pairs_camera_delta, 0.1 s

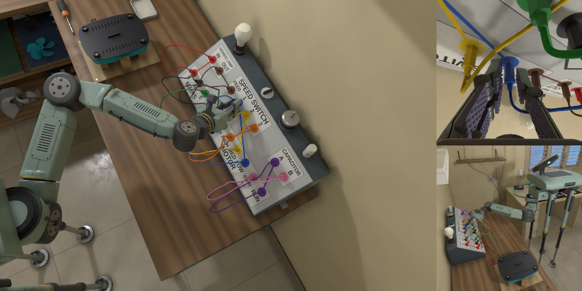R 49 -138 1009, 57 -45 69, -82 -37 43, 18. Base. Camera 1008, 10 -39 -91

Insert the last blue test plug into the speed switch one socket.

position x=-4 y=-4 z=-11 rotation rx=-5.5 ry=-2.5 rz=+3.1 | base forward=+0 left=+0 turn_left=+0.0
